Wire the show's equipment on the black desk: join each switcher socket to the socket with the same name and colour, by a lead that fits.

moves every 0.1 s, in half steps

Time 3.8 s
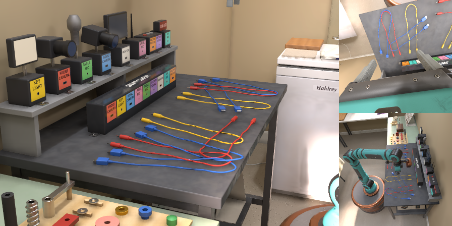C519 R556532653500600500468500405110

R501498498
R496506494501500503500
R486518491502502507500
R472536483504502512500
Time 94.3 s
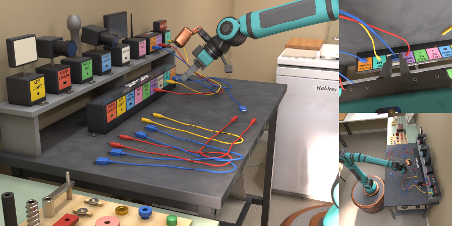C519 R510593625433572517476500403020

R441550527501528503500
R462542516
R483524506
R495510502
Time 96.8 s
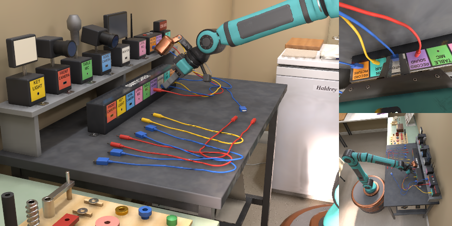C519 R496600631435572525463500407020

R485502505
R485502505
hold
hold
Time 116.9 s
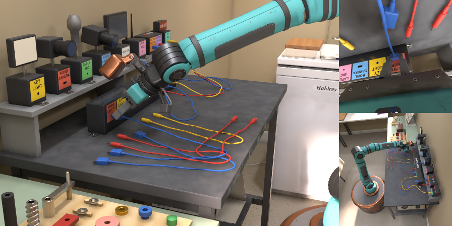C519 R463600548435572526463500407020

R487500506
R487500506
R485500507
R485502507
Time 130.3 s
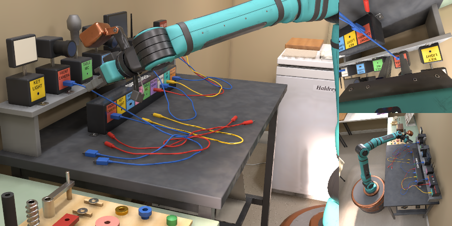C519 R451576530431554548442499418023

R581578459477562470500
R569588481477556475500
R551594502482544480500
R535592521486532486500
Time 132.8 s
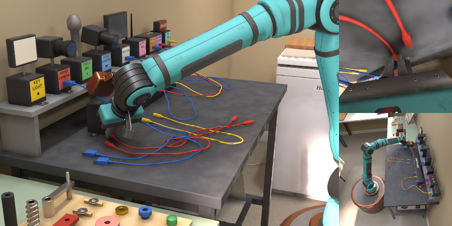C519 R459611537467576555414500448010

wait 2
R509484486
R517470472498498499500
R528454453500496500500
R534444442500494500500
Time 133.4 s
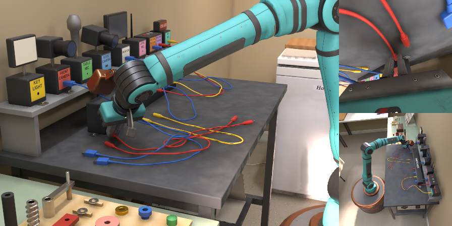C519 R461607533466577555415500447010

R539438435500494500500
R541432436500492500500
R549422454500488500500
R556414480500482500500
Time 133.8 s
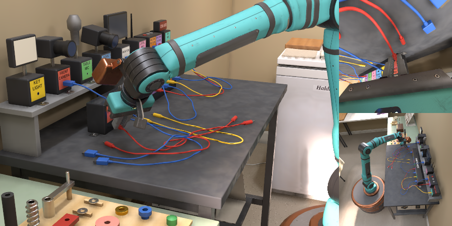C519 R467597523464576554417500444010

R560416522501476503500
R558422562501470503500
R551444598501468503500
R543466622501466503500
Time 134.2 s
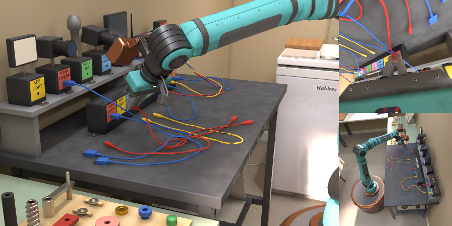C519 R476585530456576548426500432010

R535488636501468503500
R528500644503468503500
R525508646503468503500
R523510645503468503500
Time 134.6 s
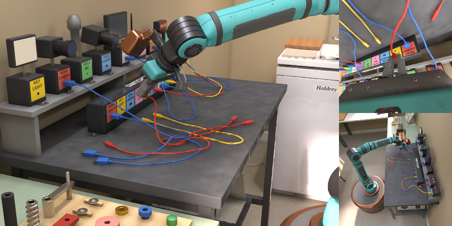C519 R481585552447575540440500420010

R523514645501470503500
R525518641501472503500
R523530634501474503500
R521542623502476505500
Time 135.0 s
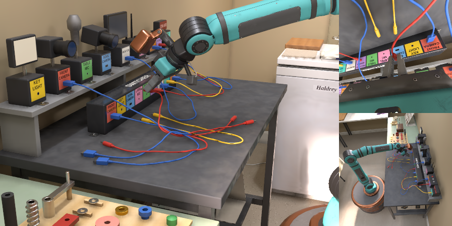C519 R484588574440574531454500411010

R519556609503480503500
R520560597501486503500
R521552587
R524536579499496502500
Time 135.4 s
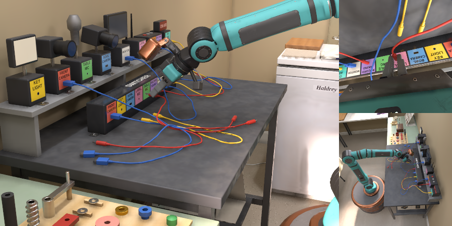C519 R487597590436573525463500407010

R526522569502498501500
R525512560
R518506538
hold
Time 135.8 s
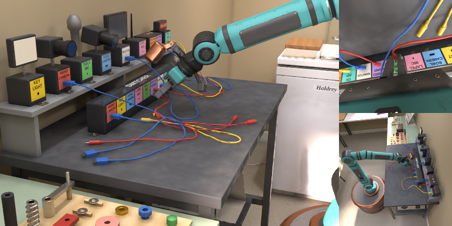C519 R490601601436573525463500407010

R504498508
hold
hold
hold
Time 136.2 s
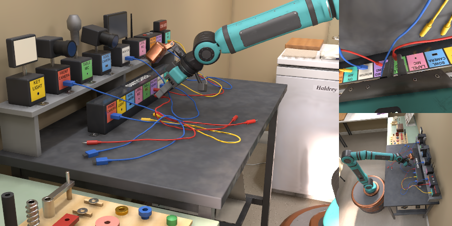C519 R491601602436573525463500407010

hold
hold
R497496501499500497500
R493496502497500497500
R490496503496498494500
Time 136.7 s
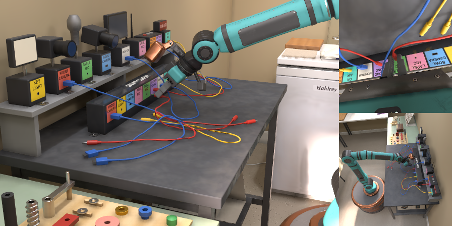C519 R490601602437574525463500407010

R490496503
R490496505498500495500
R488496504
R487498506
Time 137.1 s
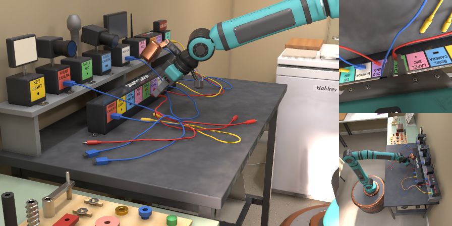C519 R488600602439576524463499407010

R487500506500500500500
R489498507
R488498504
R488496504
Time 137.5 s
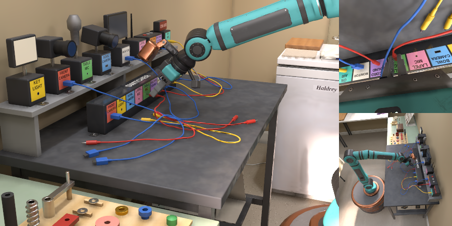C519 R486601603439576524463499407010

R488496504
hold
hold
hold
R495498502
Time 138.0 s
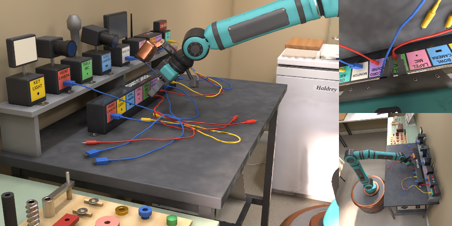C519 R485600604439576523463499407010

R492498504
hold
R490498505
R488500504
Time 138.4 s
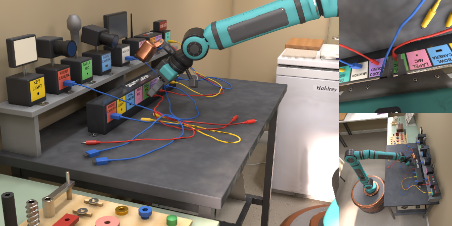C519 R484600604440576523463499407010

R487500506
R487500506
R487500506
R487500506
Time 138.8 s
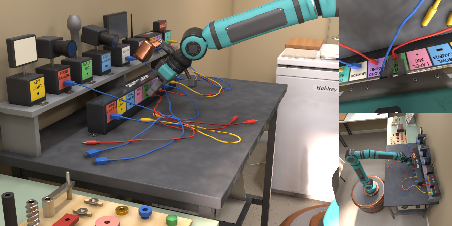C519 R483600604440576523463499407010

R485502505
R483502506
R480502508
hold
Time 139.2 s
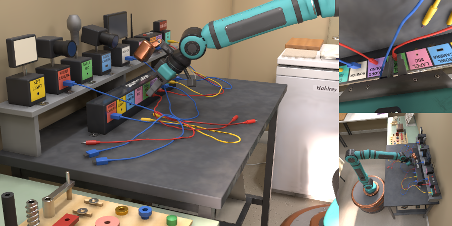C519 R483600604440577523463500407011

hold
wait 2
R495500502
R503498499
R504498500
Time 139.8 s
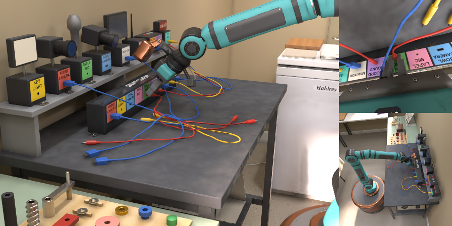C519 R483601604440576523463499407010

hold
hold
hold
R503496499502500501510
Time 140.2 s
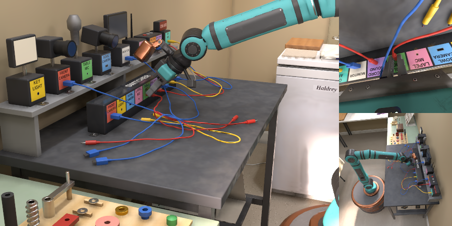C519 R483601604439576523464499407012

hold
hold
R503498499
R510492497
R520480492
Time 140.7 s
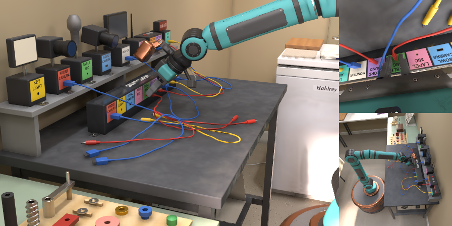C519 R483600604439575524464500407020

R532466478498498499503
R537454458498494499500
R529452434499490497500
R512456410498484495500
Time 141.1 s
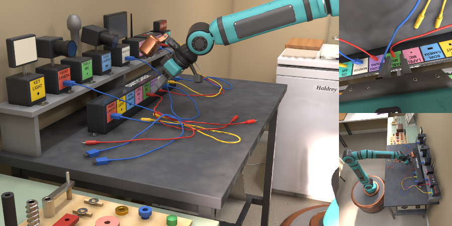C519 R488595599439576522466500406023

R492468395498480493500
R480480386496478492500
R474494390496478492500
R473510399496478492500
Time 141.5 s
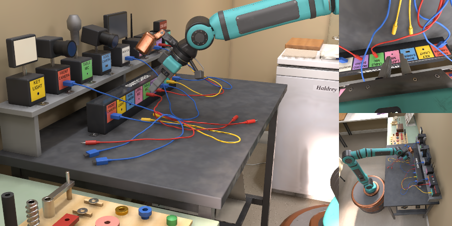C519 R486591582440578515476500403023

R477526417498480493500
R481534436498484495500
R488530457499488497500
hold
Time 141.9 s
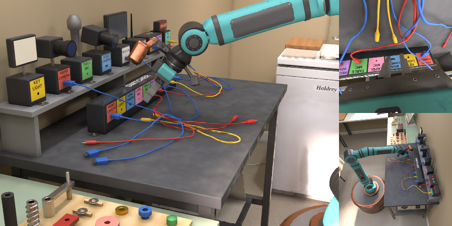C519 R482596570441581508485500401023

hold
hold
hold
R502516501
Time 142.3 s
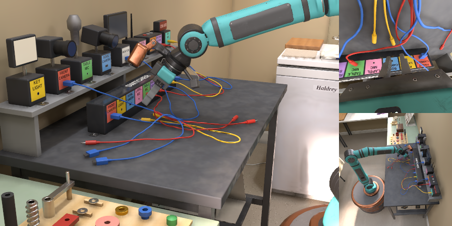C519 R482597569441581507487500401023

R502534501
R502554501501500498500
R500564500
R500560500
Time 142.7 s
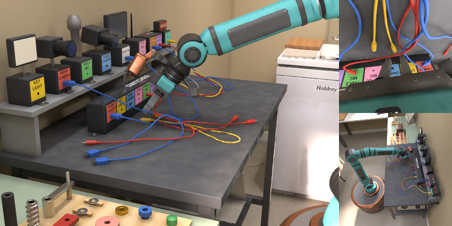C519 R481605569442581508487500401023

R502550501
R504530500
hold
hold
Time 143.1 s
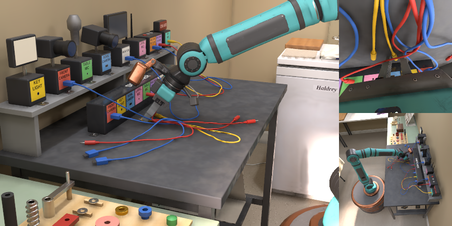C519 R482610569442581508487500401023

R502500501500500500497
R502500501500500500490
R502498501500500500490
R502498501500500500486
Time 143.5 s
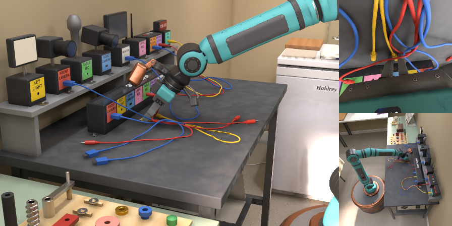C519 R482611569442581508487500401011

hold
hold
hold
R500480500
R496462499500502500500
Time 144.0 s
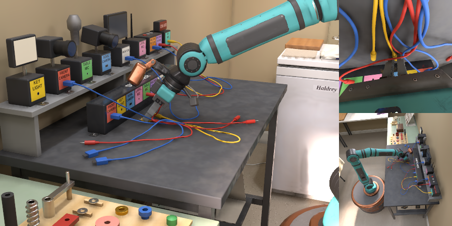C519 R482610569442581508487500401010

R488448491499508502500
R480446480499516502500
R472456466501524503500
R466468458501530503500
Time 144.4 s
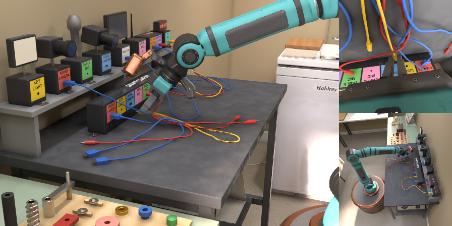C519 R479603567442581511480500402010

R468480454501532503500
R472486460499528502500
R482492472499520502500
hold
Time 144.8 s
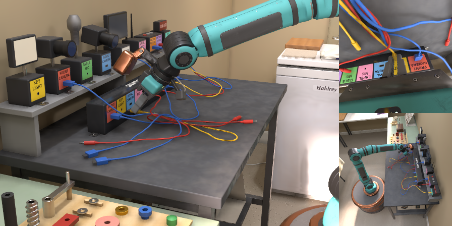C519 R474600560444580521465500406010

R498496495500504500500
hold
hold
hold
